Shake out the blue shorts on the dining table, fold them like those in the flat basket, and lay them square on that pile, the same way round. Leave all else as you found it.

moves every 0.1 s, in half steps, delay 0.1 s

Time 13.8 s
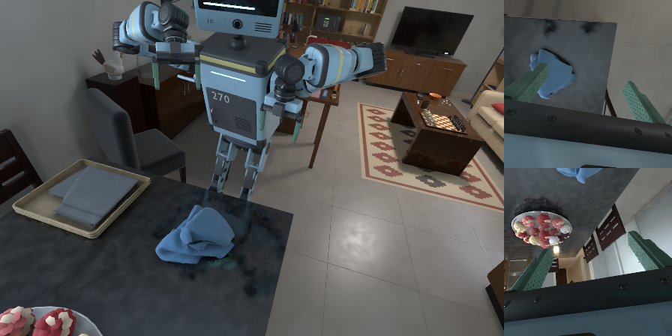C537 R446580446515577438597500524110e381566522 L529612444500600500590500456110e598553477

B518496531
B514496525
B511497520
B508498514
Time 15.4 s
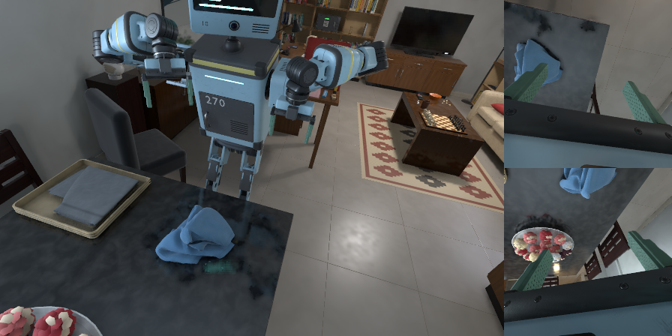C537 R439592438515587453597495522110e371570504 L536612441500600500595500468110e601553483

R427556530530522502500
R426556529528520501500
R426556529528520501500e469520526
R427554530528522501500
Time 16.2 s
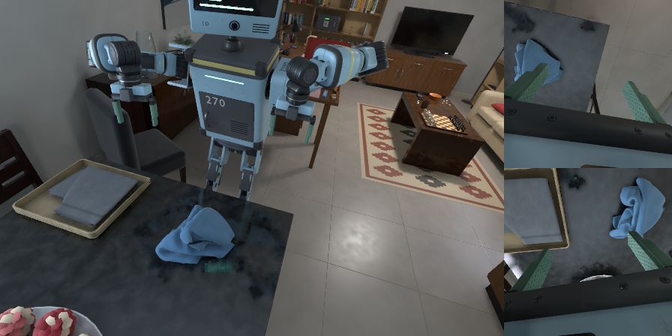C537 R407617452505599491599494487110e358581514 L537612441500600500595500468110e601553483

R428554532527520502500
R434548529525520501500
R461530517517512501500e493506510
R489510505
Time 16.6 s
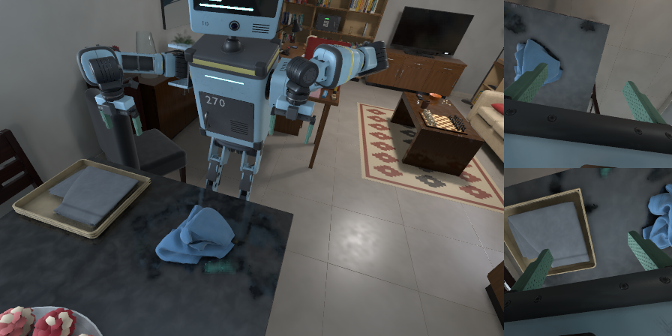C537 R391629459504599511596499471110e354587519 L537612441500600500595500468110e601553483

hold
hold
R516516485500516500460
R529534470500530497460
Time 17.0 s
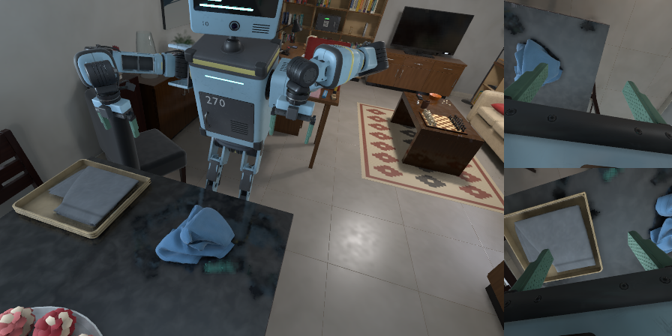C537 R390630459504599513595500469110e353587519 L537612441500600500595500468110e601553483

R535542464502534496460
R535540467501534499468
R535540467501534499500
R535540467500534497500
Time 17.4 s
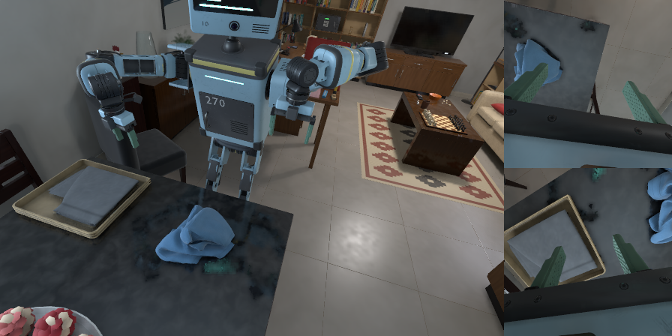C537 R397638452509599513585499447063e357590513 L537612441500600500595500468110e601553483

R535540467500534497500
R535540467500534497500
R535540467500534497500
R535540467500534497500
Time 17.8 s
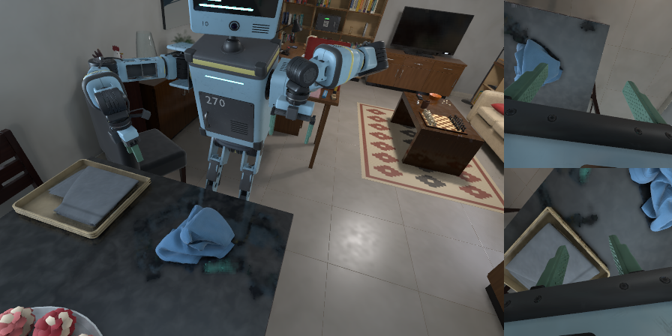C537 R404647445514598511568498427060e362595507 L537612441500600500595500468110e601553483

R534540466500532497500
R534540466500532497500
R534540466500534497500
R534540466500534497500
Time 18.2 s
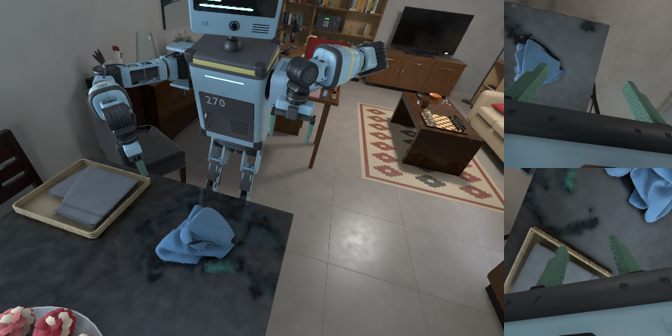C537 R412656437518598507547497412060e367599501 L537612441500600500595500468110e601553483

R535540467500534497500
R535540467500534497500
R534538466500534497500e532514478
R534540466500534497500e533514477
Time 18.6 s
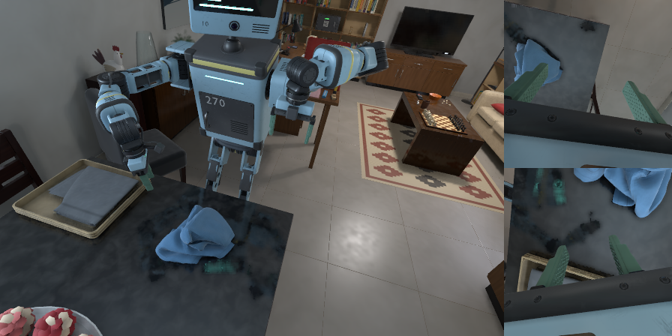C537 R420665430522598502522497403060e373604496 L537612441500600500595500468110e601553483

R534538466500534497500
R532542467501534499500
R532538467500534497500
R534540466500532497500
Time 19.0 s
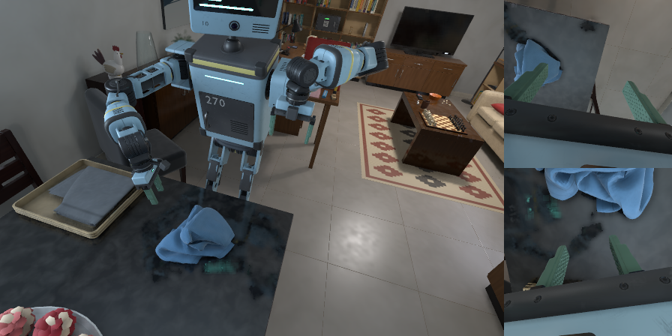C537 R427673422523597498496498400060e381608492 L537612441500600500595500468110e601553483

R534540466500532497500
R531536468500532497500
R518524481501520499500
R506508495500506500500
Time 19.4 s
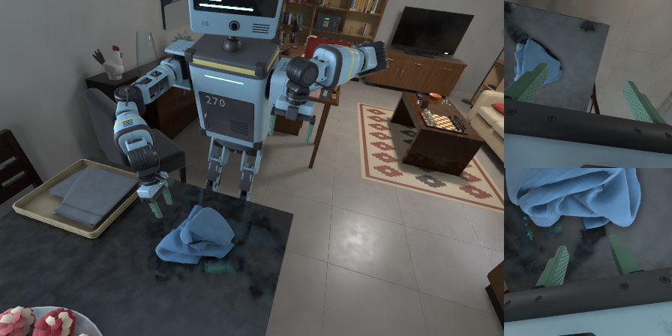C537 R434682415524597492471500404060e390613488 L537612441500600500595500468110e601553483

R500498500
hold
hold
hold
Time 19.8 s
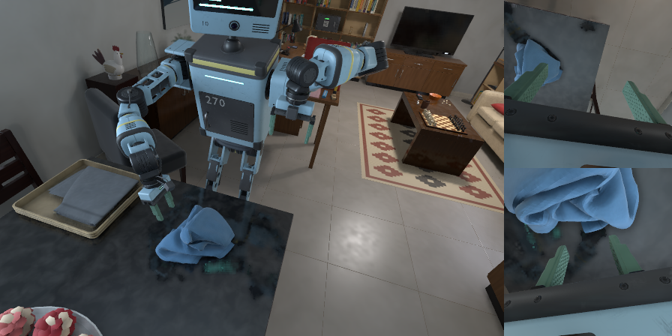C537 R435683414524597492469500405060e392614487 L537612441500600500595500468110e601553483

R504524499499500499490
R510548496499500496500
R513558496500500494500
R511554495499500496500
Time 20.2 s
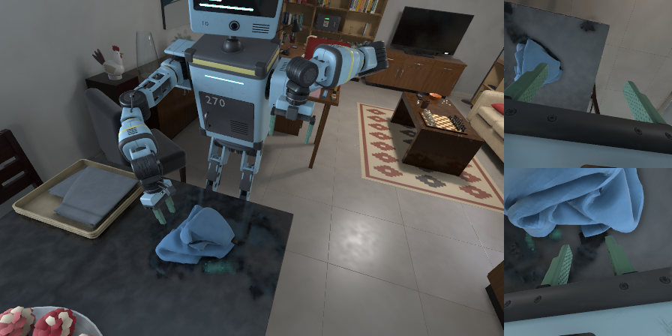C537 R436690414526596491469500405050e394617487 L537612441500600500595500468110e601553483

R511556495499500496500
R510552496499500496500
R507532499
hold
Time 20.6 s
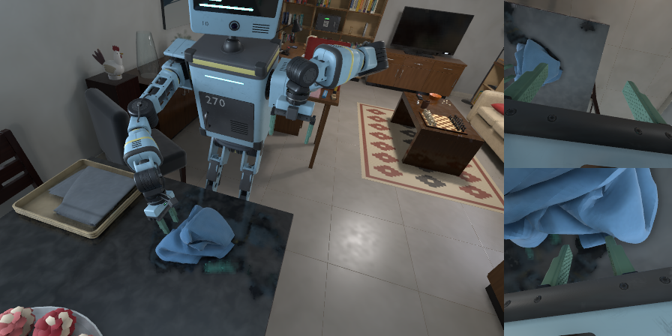C537 R438701413529595491469500405050e400625487 L537612441500600500595500468110e601553483

hold
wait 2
R501504499
R501508499
R504510499
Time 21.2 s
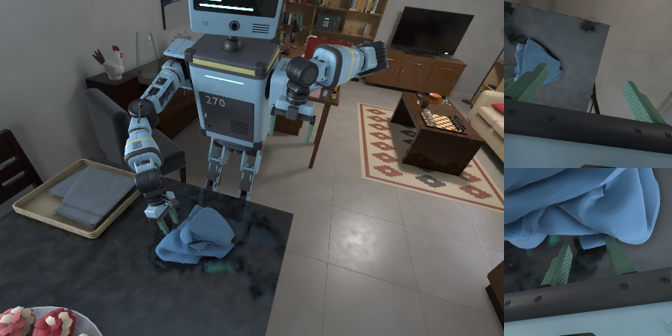C537 R438702413529595490469500405050e401625487 L537612441500600500595500468110e601553483

R504510499
R503510500
R503512500
R504512499
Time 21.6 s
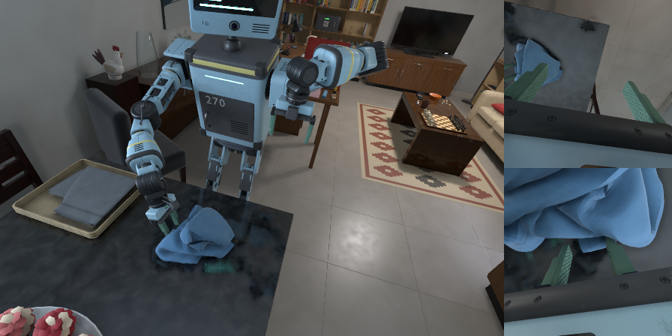C537 R439704412529595490469500405050e403627487 L537612441500600500595500468110e601553483

R504510499
R503510500
R501510499499500499500
R503510497
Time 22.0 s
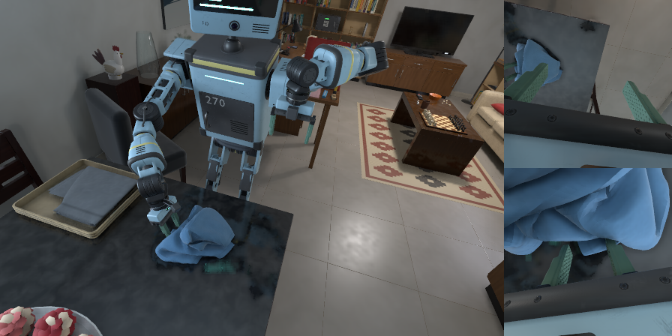C537 R440706412529595491469500405050e405628487 L537612441500600500595500468110e601553483

R504510499
R504510499
R504510499
R503512500
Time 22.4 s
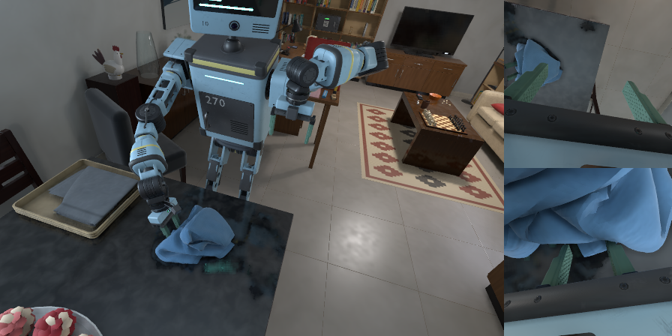C537 R441708412530595490469500405050e407629487 L537612441500600500595500468110e601553483

R500500500
R499500501
R499502501
hold
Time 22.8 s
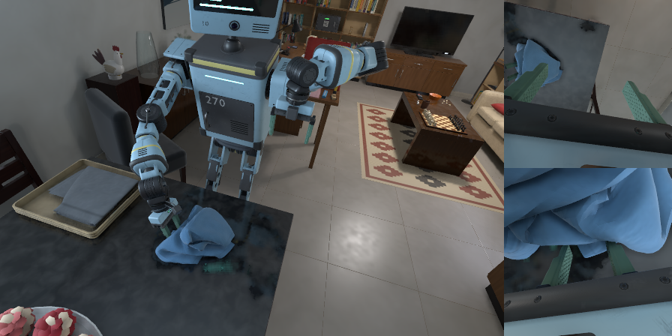C537 R441709412530595490469499405050e408629487 L537612441500600500595500468110e601553483

hold
hold
hold
hold
hold
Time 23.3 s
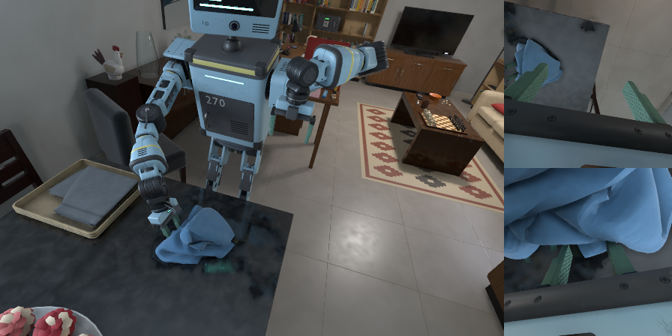C537 R441709412530595490469499405050e407629487 L537612441500600500595500468110e601553483

hold
R501504501
R501506501
R501506501501500501495
hold
R500506503501500499494
hold
R500506503503500500495
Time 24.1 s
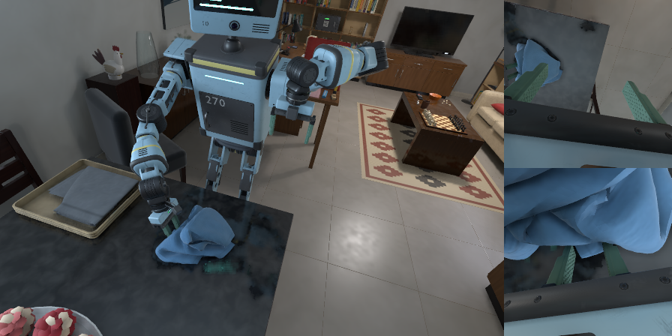C537 R441709412529595489469499405040e408629487 L537612441500600500595500468110e601553483

R500506503501500501500
R501506501500500500495
hold
hold
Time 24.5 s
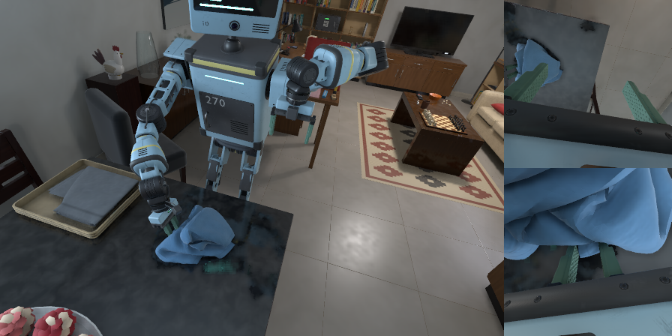C537 R441709412529595489469499405030e407629487 L537612441500600500595500468110e601553483

hold
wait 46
R501508501503500500494
hold
R501506504
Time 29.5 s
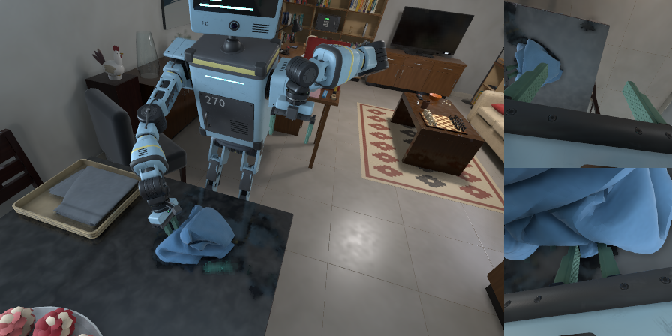C537 R441709411529595489469499405025e408629487 L537612442500600500595500468110e601553483

hold
R500506503500498500495
hold
R501508501503500500495
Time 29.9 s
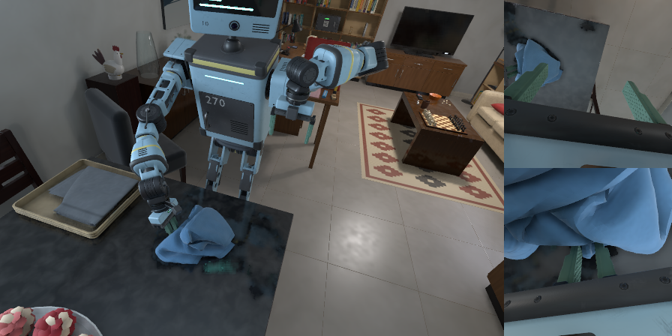C537 R441709412529595489469499405020e408629487 L537612441500600500595500468110e601553483

hold
R501506504501500499492
R501506504500500500492
R500508503500500500495
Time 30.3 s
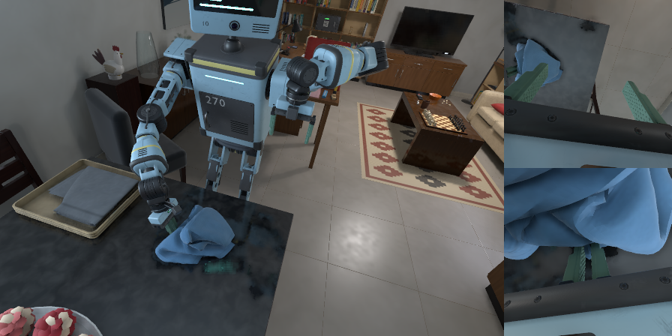C537 R441709412530595490469499405011e408629487 L537612441500600500595500468110e601553483

R500506503501500499495
R500506503503500500495
hold
R501508501
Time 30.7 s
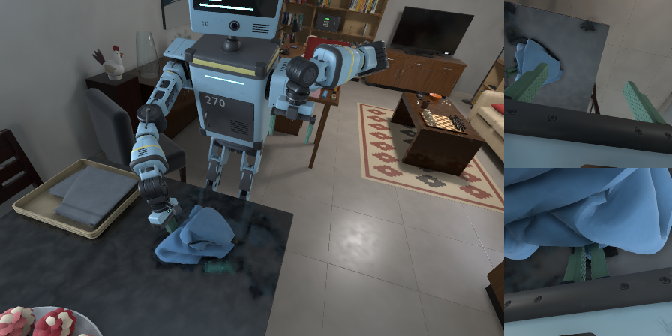C537 R441709412530595490469500405009e408629487 L537612441500600500595500468110e601553483

hold
R500506503
hold
hold
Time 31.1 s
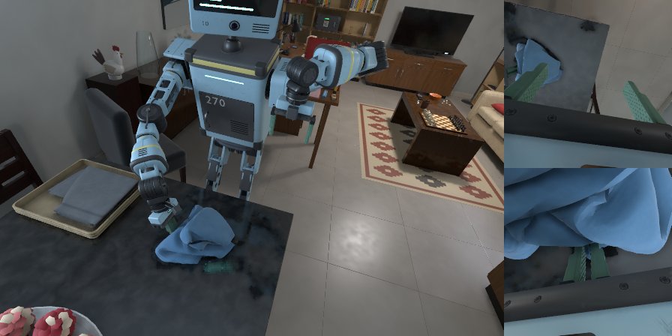C537 R441709412530595490469500405009e408629487 L537612441500600500595500468110e601553483

R501506501500500500500
hold
hold
R494482505500500497500
R487462509499500496500
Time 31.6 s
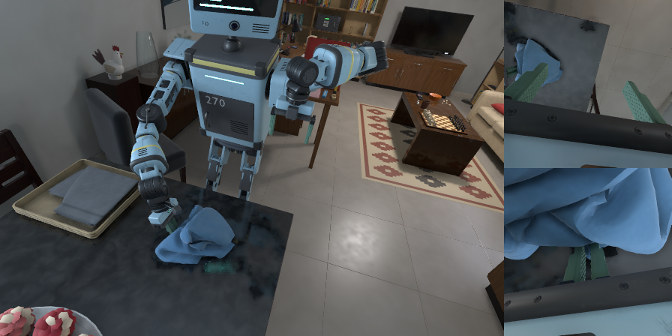C537 R441709412529595490469499405009e408629487 L537612441500600500595500468110e601553483

R483450511497500494500
R485448514499498493500
R487448512500498494500
R488448511500500494500
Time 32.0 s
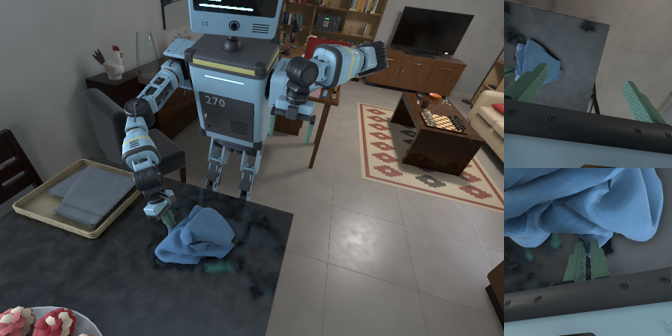C537 R438699414533594488469499405009e395625489 L537612441500600500595500468110e601553483

R497444508499500493500
R504438504496500493500
R510436505496500496500
R510434505496500496500
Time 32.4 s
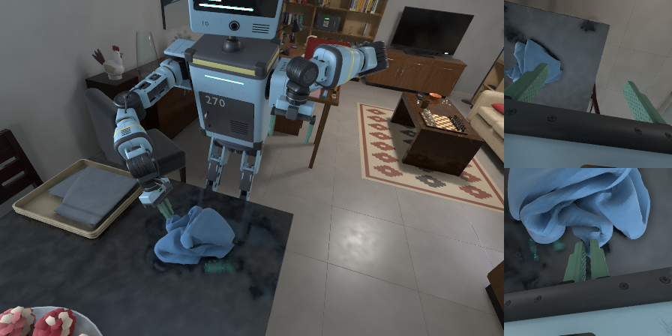C537 R437686416537592487469499405009e386619491 L537612441500600500595500468110e601553483

R511434503495498494500
R510436505495498494500
R510436505496500496500
R510436505497500494500
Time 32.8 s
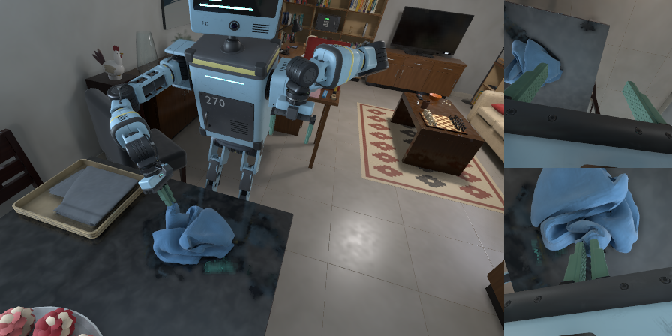C537 R439672417541590483469496405009e381613493 L537612441500600500595500468110e601553483

R510436505496500493500
R510436505495500494500
R510434505495498494500
R510436505495498494500
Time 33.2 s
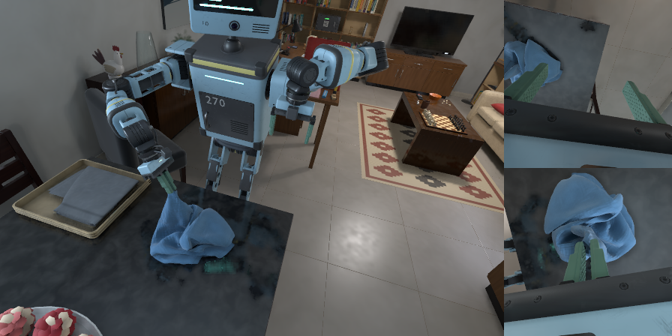C537 R442657418544587480469494405009e377608494 L537612441500600500595500468110e601553483

R510434505495500494500
R510434505496500496500
R517434503495500494500
R523434504495498494500e500468500
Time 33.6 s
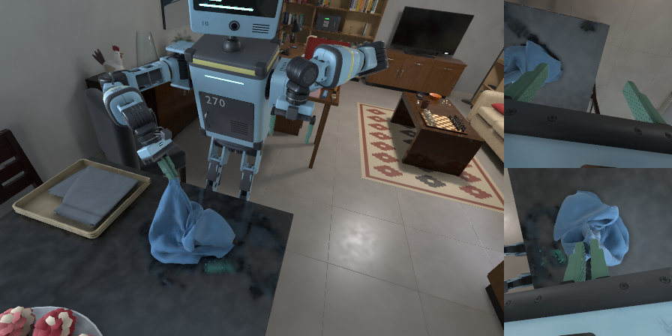C537 R444643419548585477469491405009e375602495 L537612441500600500595500468110e601553483

R525434504495498494500
R525432504495498494500
R524434505495498494500
R524432505493498493500
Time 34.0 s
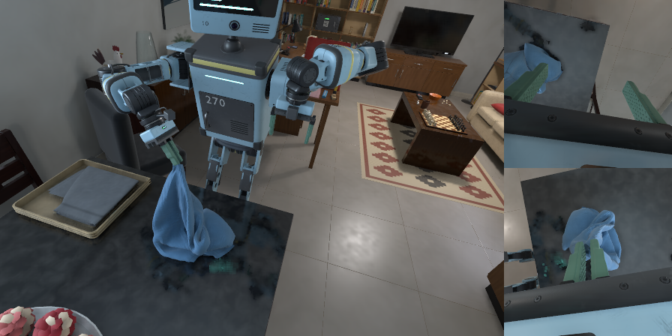C537 R449628420551582474470488405009e376595495 L537612441500600500595500468110e601552483

R525434506493498493500
R524434505495498494500
R525432504495500494500
R525432504495500494500
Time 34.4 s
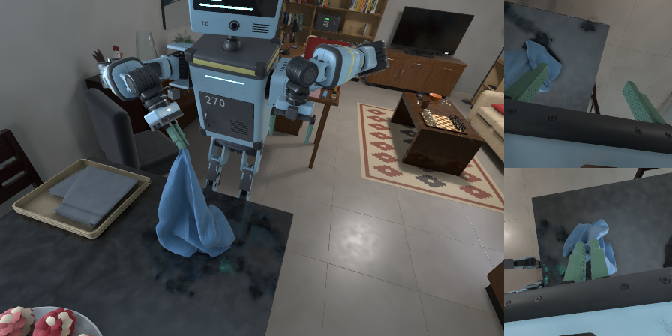C537 R454613421555578470470485406009e377590494 L537612441500600500595500468110e601552483

R524432505493498493500
R524432505493498493500
R524432505495498494500
R524432505495498494500
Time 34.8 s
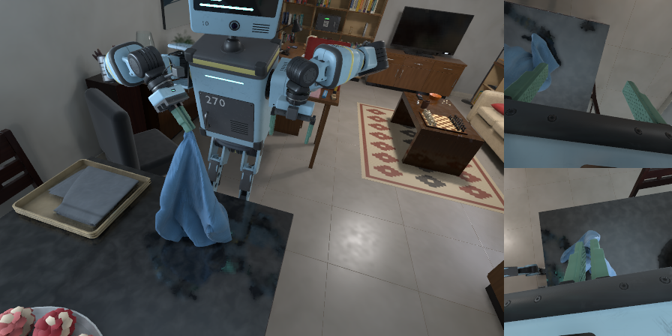C537 R460599422559574467470482406009e379584493 L537612441500600500595500468110e601552483

R525434504495498494500
R525434504493500493500
R524432505493500493500
R524432505495498494500
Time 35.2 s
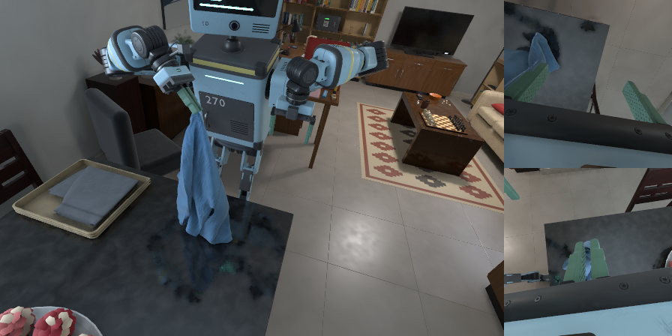C537 R465584423563570465470479407009e383578493 L537612441500600500595500468110e601552483

R524432505493498496500e521460502
R527432505492498494500
R524432505493500493500
R521438505495500494500
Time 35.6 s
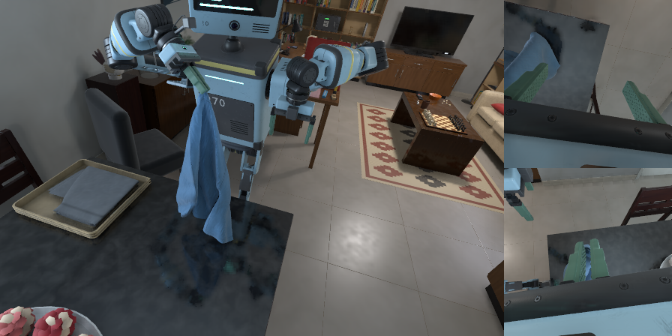C537 R471569424566565462471476408009e388570493 L537612441500600500595500468110e601552483

R513460502
hold
R500500500
hold
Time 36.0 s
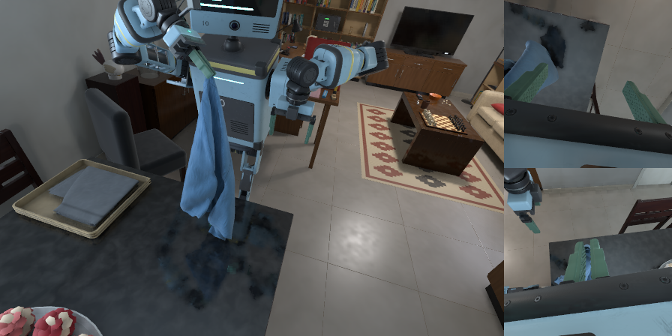C537 R474560424567563460470474408009e392566493 L537612441500600500595500468110e601552483

hold
hold
hold
hold
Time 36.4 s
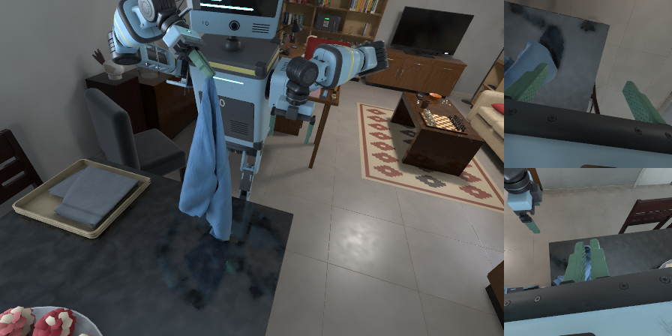C537 R474560424567562460470474408009e391566493 L537612441500600500595500468110e601552483

hold
hold
hold
hold
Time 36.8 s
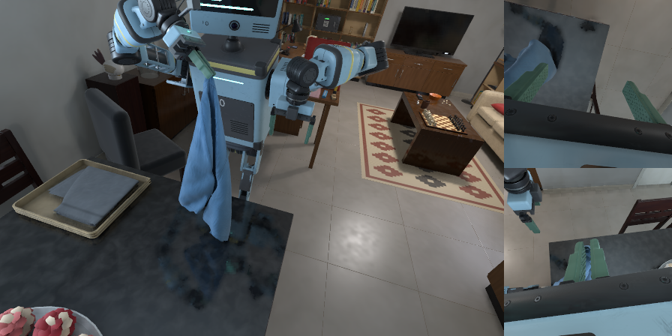C537 R474560424567562460470474408009e391566493 L537612441500600500595500468110e601552483

hold
hold
hold
hold
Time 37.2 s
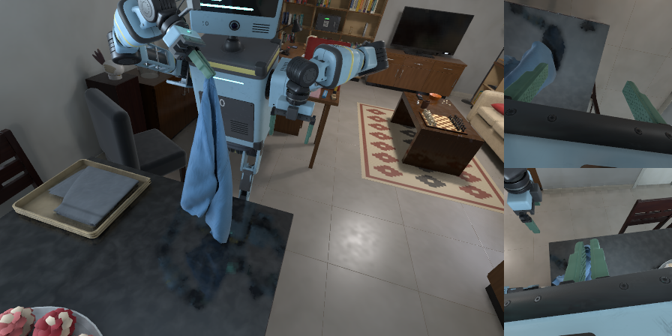C537 R474560424567562460470474408009e391566493 L537612441500600500595500468110e601552483

hold
hold
hold
hold
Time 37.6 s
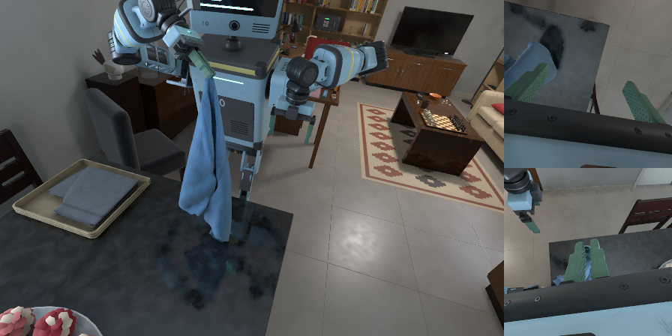C537 R474560424567562460470474408009e391566493 L537612441500600500595500468110e601552483

hold
hold
hold
hold
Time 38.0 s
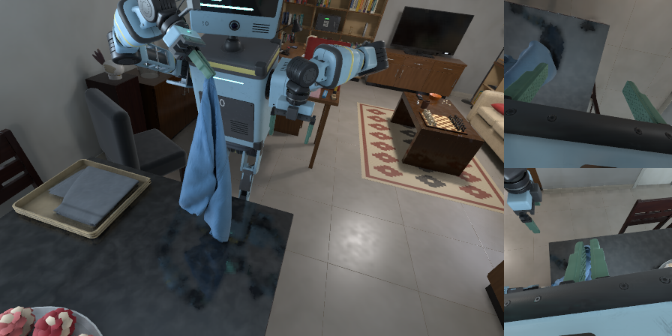C537 R474560424567562460470474408009e391566493 L537612441500600500595500468110e601552483

hold
hold
hold
hold
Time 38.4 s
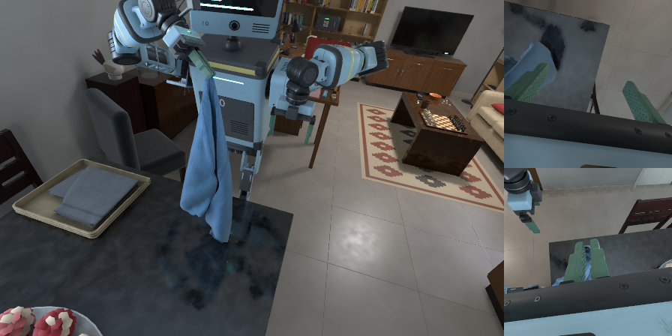C537 R474560424567562460470474408009e391566493 L537612441500600500595500468110e601552483

hold
hold
hold
hold
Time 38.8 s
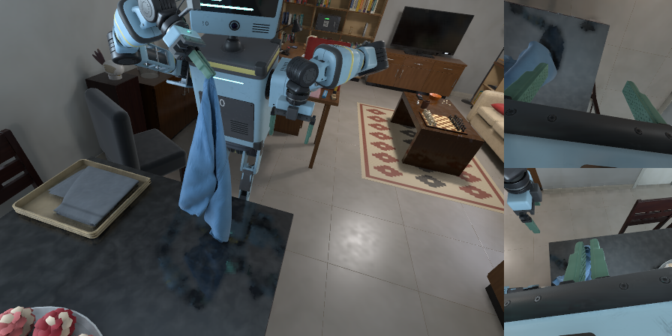C537 R474560424567563460470474408009e391566493 L537612441500600500595500468110e601552483

hold
hold
hold
hold
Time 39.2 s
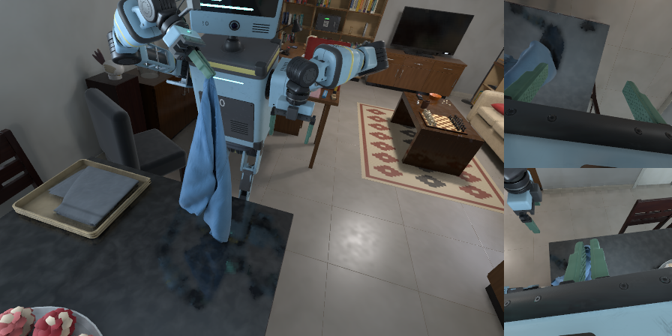C537 R474560424567562460470474408009e391566493 L537612441500600500595500468110e601552483

hold
hold
hold
hold
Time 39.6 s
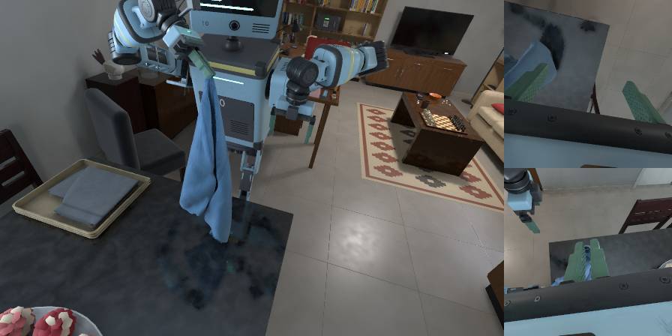C537 R474560424567562460470474408009e391566493 L537612441500600500595500468110e601552483

hold
hold
hold
hold
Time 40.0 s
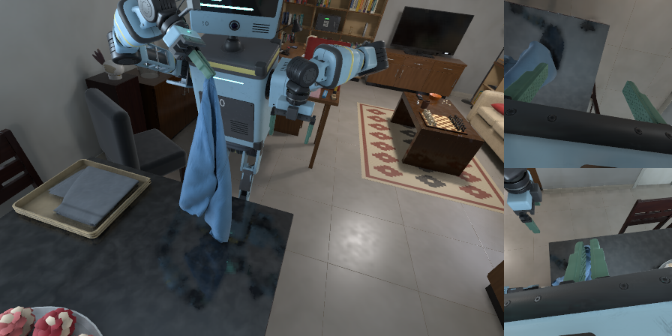C537 R474560424567562460470474408009e391566493 L537612441500600500595500468110e601552483

R499496499499506499500 L496504498507490504470
R494494497499512499500 L493508498512482510500
R493492496500514500500 L492512497515478513500
R493492496500514500500 L492512497515478513500
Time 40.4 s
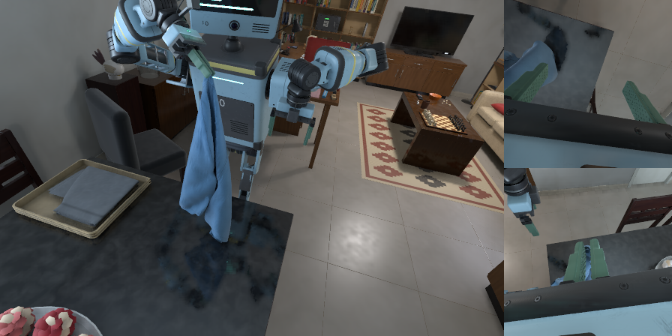C537 R473560424565562456464474410009e391565493 L536613441495600506597506477110e601553482

R496494496500514500500 L492510497514478512500
R493494496500514500500 L492508497514478512500
R493492496500516500500 L492510497514478512500
R493494496500516500500 L492510497515478513500
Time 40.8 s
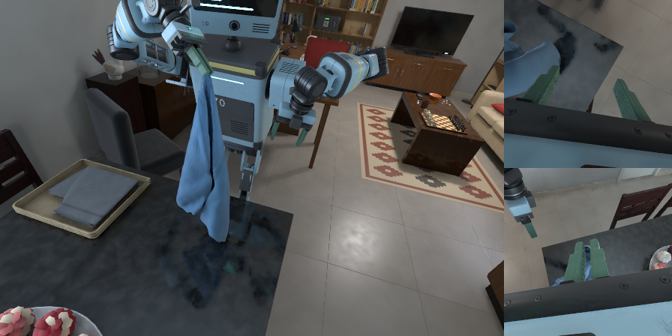C537 R472558423560562449455474415009e390562495 L534615440484597516598517495080e602556480

R493494496500514500500 L492510497515478513500
R494492497499514499500 L490510495515478510500
R494494497499514499500 L490510495515478510500
R492494497500514500500 L490508495514478512500
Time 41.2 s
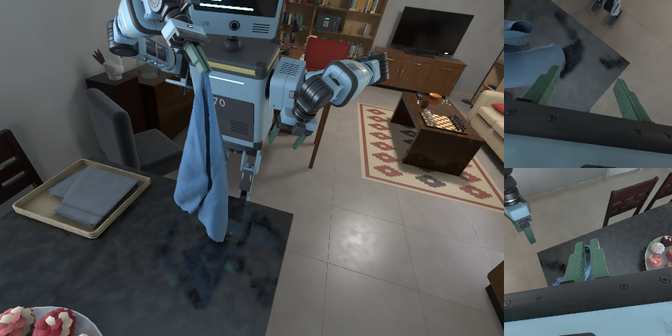C537 R470557422554562443445474420009e390560497 L532617439472593523596525514080e603559479

R493492496500516500500 L490508495515478513500
R494492497500516500500 L492508497515478513500
R494494497500514500500 L493508496514478512500
R494494497500514500500 L492508494514478512500
